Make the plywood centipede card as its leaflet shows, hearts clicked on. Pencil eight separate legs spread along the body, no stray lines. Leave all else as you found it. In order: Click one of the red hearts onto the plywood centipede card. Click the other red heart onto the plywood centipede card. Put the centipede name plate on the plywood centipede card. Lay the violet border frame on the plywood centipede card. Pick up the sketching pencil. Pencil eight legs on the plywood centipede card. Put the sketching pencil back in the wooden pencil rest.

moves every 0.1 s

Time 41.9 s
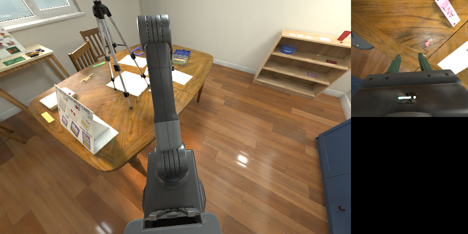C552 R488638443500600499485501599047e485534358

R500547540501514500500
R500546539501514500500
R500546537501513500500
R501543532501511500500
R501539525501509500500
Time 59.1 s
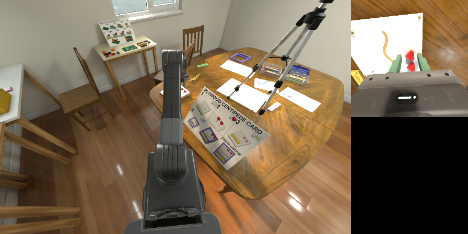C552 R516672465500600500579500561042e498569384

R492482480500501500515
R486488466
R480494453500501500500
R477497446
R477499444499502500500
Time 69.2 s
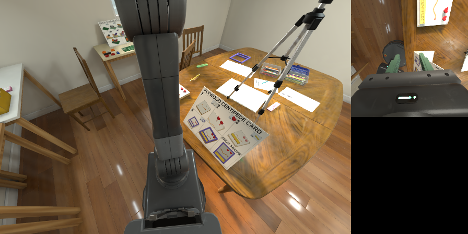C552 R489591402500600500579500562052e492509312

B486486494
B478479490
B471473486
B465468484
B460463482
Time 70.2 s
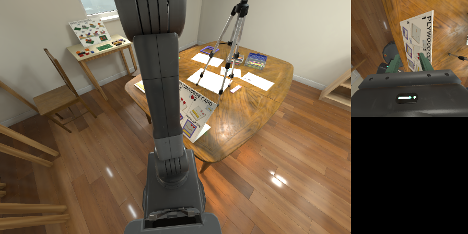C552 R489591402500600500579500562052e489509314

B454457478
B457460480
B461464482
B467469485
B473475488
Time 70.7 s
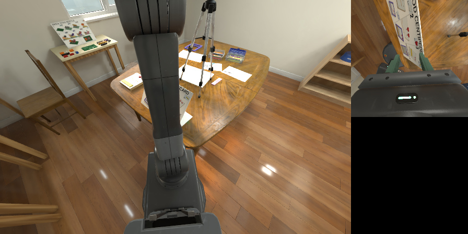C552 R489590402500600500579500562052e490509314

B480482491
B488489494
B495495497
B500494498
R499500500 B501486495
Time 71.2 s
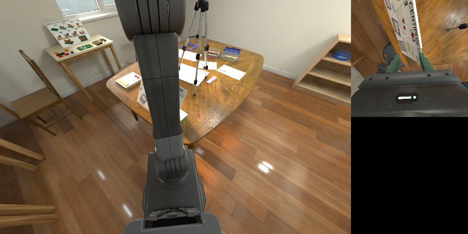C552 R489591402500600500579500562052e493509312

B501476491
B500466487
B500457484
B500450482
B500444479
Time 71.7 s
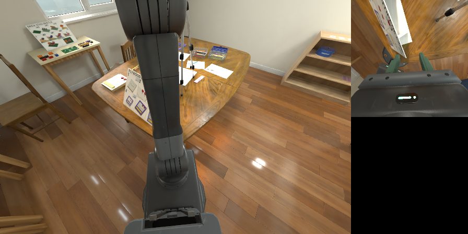C552 R489591402500600500579500562052e489509312

B500439477
B500435475
B500433475
B500433474
B500434475
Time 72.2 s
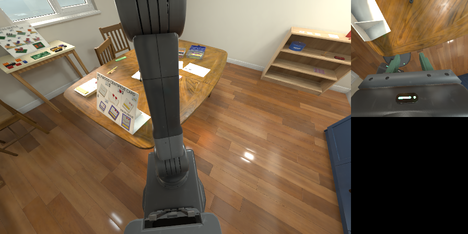C552 R489591402500600500579500562052e488509311

B500436476
B500440477
B500445479
B500452482
B500460485
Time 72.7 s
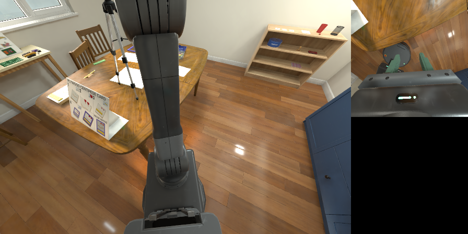C552 R489591402500600500579500562052e489509312

B500468488
B501478491
B501488495
hold
B502498500
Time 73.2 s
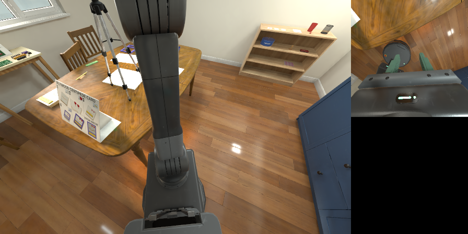C552 R489591402500600500579500562052e492509312

B506497500
B511495500
B514492500
B517490500
B521489500
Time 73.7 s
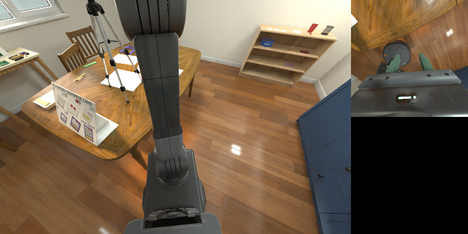C552 R489590402500600500579500562052e492509311

B524487500
B527485500
B531483500
B534481500
B537480500
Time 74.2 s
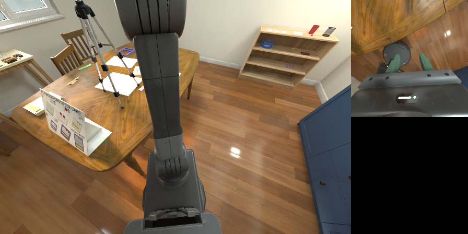C552 R489591402500600500579500562052e491509310

B540479500
B542477500
B545475500
B548473500
B550472500
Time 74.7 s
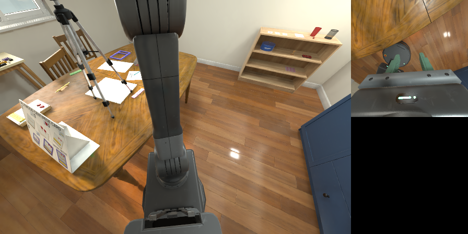C552 R489591402500600500579500562052e491509309

B552471500
B555470500
B557469500
B558468500
B559467500
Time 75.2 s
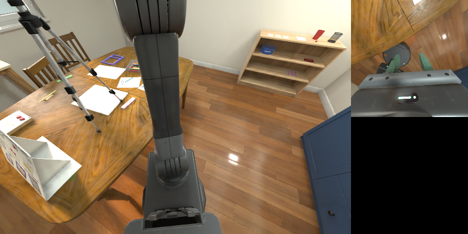C552 R489591402500600500579500562052e491509309

B561467500
B563466500
B564465500
B564465500
B565464499
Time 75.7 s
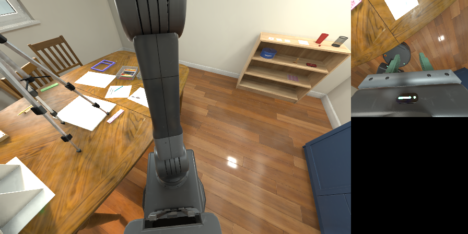C552 R489591402500600500579500562052e492509312

B565464499
B565464500
B566464500
B566464500
B565464500
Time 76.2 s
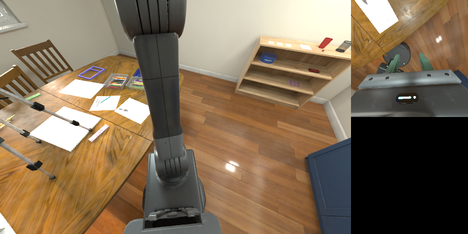C552 R489591402500600500579500562052e490509308

B564465500
B564465500
B563465500
B562466500
B561467500
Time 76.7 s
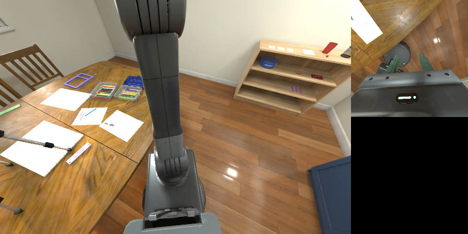C552 R489591402500600500579500562052e490509308

B559468500
B557468500
B556469500
B554470500
B552472500
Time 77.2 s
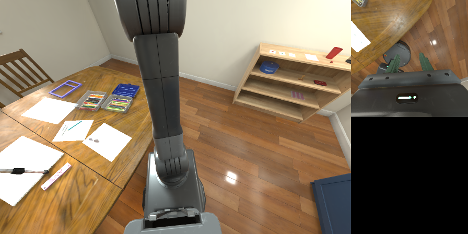C552 R489591402500600500579500562052e491509309

B549473500
B546475500
B544476500
B542477500
B539479500
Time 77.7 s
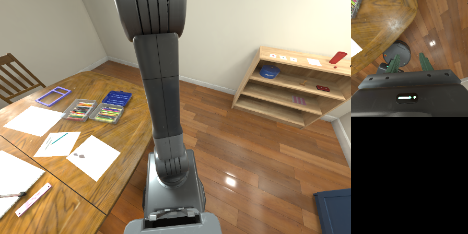C552 R489591402500600500579500562052e491509310

B535480499
B532482499
B529484500
B526486500
B523488500
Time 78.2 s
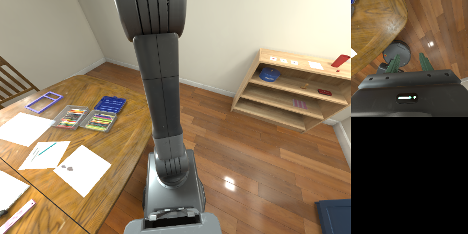C552 R489591402500600500579500562052e491509310

B519490500
B515491500
B512493500
B509495500
B505497500
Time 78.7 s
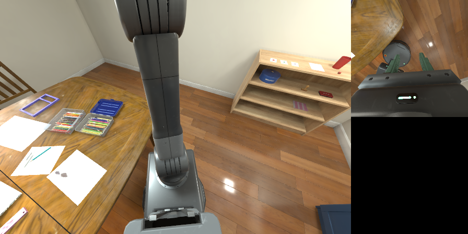C552 R489591402500600500579500562052e492509311

hold
B502499502
B504497505
B507494509
B510491512
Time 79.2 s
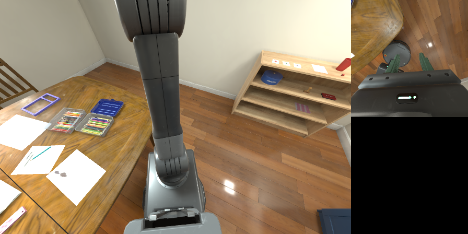C552 R489591402500600500579500562052e492509312

B513488515
B516486518
B519484521
B521482524
B524480527
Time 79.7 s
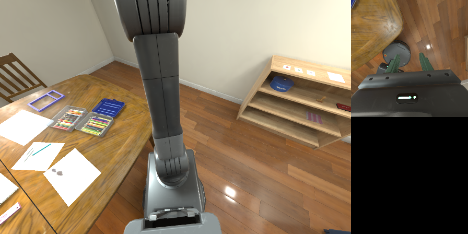C552 R489591402500600500579500562052e492509311

B526478530
B529476533
B532474536
B534472539
B536471541
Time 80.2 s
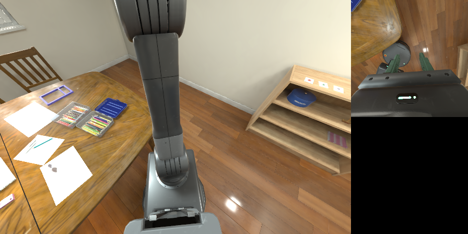C552 R489591402500600500579500562052e491509310

B538469544
B541467546
B543465548
B545464550
B547463553
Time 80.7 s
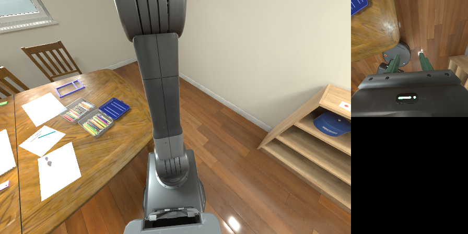C552 R489590402500600500579500562052e491509310

B548461555
B550460556
B552459557
B553458559
B554457561
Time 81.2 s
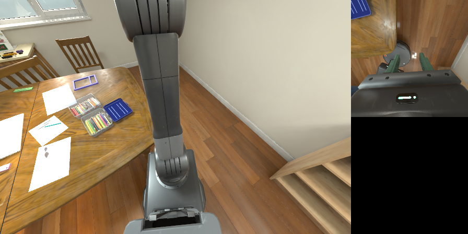C552 R489591402500600500579500562052e491509309

B555456562
B557455563
B558455564
B558455565
B558454565
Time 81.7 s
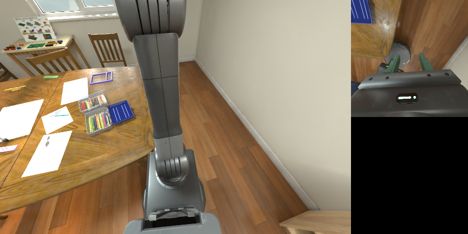C552 R489591402500600500579500562052e490509309

B559454566
B560454566
B560454566
B559453566
B559453566
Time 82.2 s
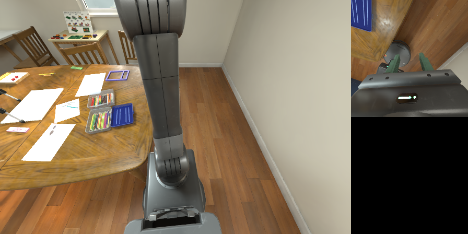C552 R489591402500600500579500562052e490509309

B559454566
B558455565
B558455565
B557455564
B556456563
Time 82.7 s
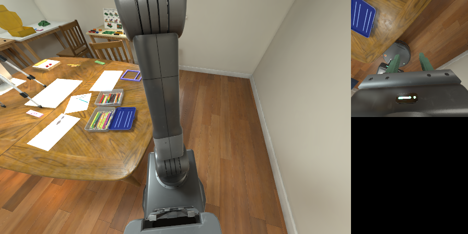C552 R489591402500600500579500562052e490509309

B555456561
B554457560
B553458559
B551460558
B549461556
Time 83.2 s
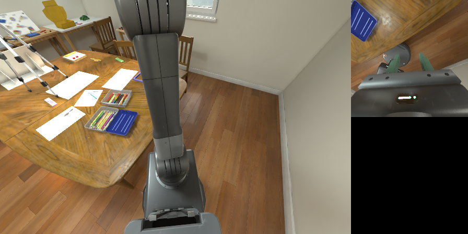C552 R489591402500600500579500562052e491509309

B548462553
B546463551
B544464550
B542466548
B540467545
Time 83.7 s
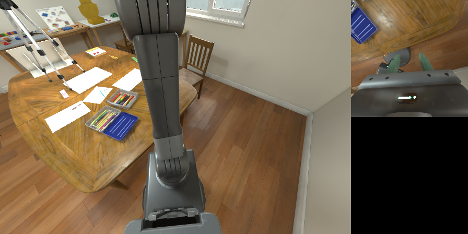C552 R489591402500600500579500562052e491509310

B538469543
B536471541
B533473538
B530475535
B528476532
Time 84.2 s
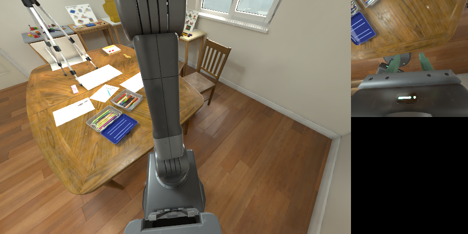C552 R489591402500600500579500562052e491509310

B526478529
B523481526
B520483523
B517485520
B515487517
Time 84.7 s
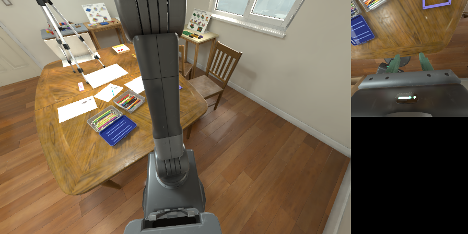C552 R489591402500600500579500562052e492509312

B512490514
B509492511
B506495507
B504497504
hold
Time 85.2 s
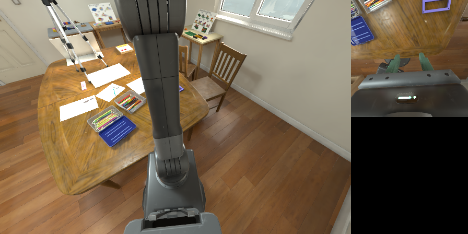C552 R489591402500600500579500562052e492509312

hold
hold
R499510507500500500483
R497522517
R495534526
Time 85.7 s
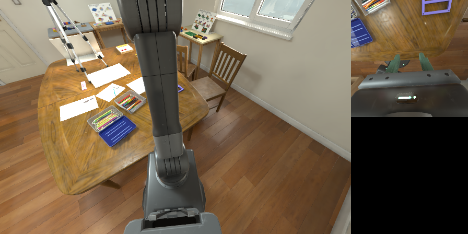C552 R488597407500600500579500562052e491511317

R494542532
R493546535
R493547536
R493547536
R494547536
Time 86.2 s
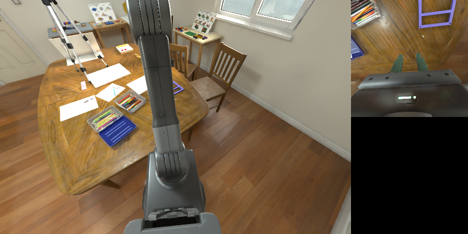C552 R484623427500600499579500562035e486522341

R494547536
R493547536
R493547535
R493546535
R494546534
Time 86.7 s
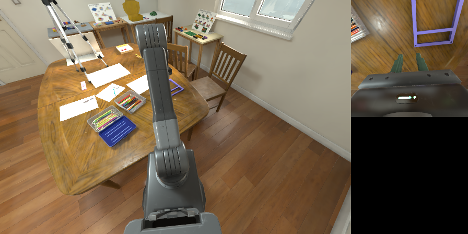C552 R481649446500600499579500562035e481541364

R494545533
R495541528
R496537521
R498528513
R499519506
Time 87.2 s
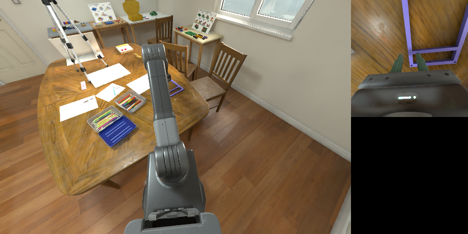C552 R479670458500600499579500562035e478562378

R499509501
hold
hold
R501499500
R500500501
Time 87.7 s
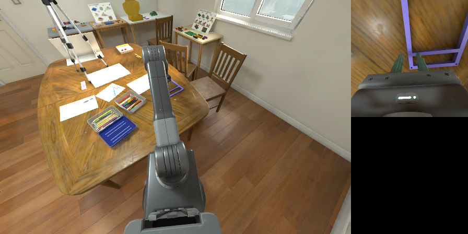C552 R478671458500600500579500562035e478563379

R495503507500499500500
R489507513
R490513512500499500500
R494516508
R497516503
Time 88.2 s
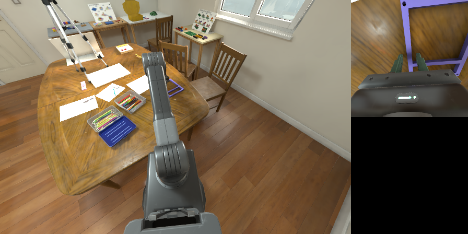C552 R474678464500600500578500563035e476572383

R499515500
R500508499
hold
R501499499
R501499499500499500464
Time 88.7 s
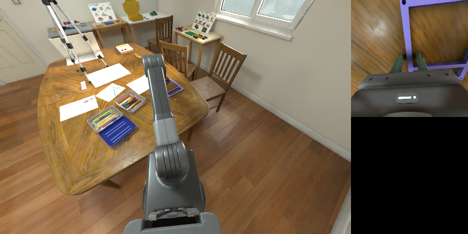C552 R474681464500600500578500563035e476574384

hold
hold
hold
hold
hold
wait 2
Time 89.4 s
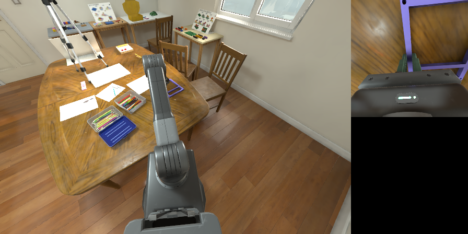C552 R474681464500600500577500563013e476574384

R500485499
R500471498
R502465490
R503467479
R505470462
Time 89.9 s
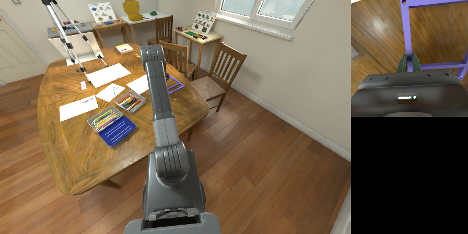C552 R475666457500600500577500563013e477563379

R507475447
R508479438
R508482435
R509483434
R509484434
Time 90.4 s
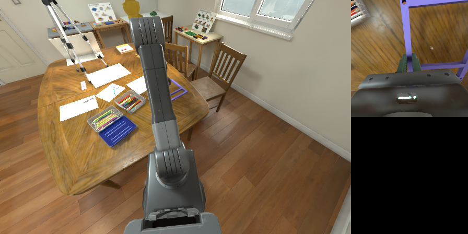C552 R479657427500600500577500563013e480536358

R508485438
R507486445
R506489458
R504493473
R502497487
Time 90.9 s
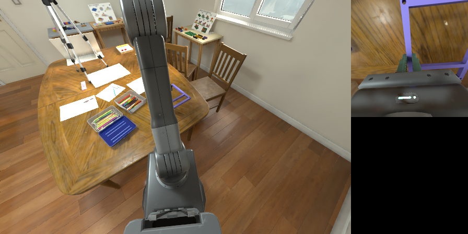C552 R482651401500600500577500563013e482522341

hold
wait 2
R500499499
hold
B499502501
B497507503
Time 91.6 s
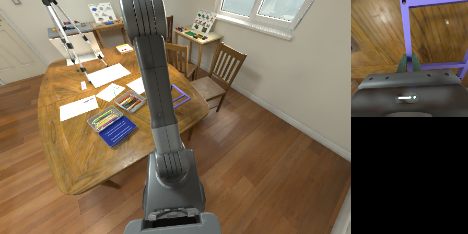C552 R482651401500600500577500563013e482522340

B494515505
B491523507
B487531510
B484538513
B482544515
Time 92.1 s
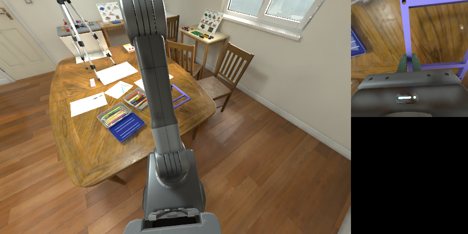C552 R482651400500600500577501563013e482522340

B479549516
B477553518
B475557520
B474561521
B473563521
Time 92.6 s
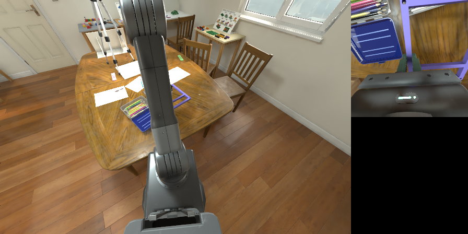C552 R482651400500600500577500563013e478522338

B473564521
B473564522
B473563522
B474561521
B475558519
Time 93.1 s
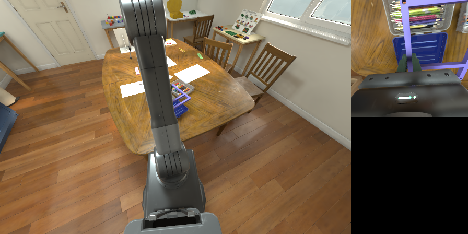C552 R483651401500600500577500563013e483522340

B477554518
B479549517
B481544515
B484538513
B487531511
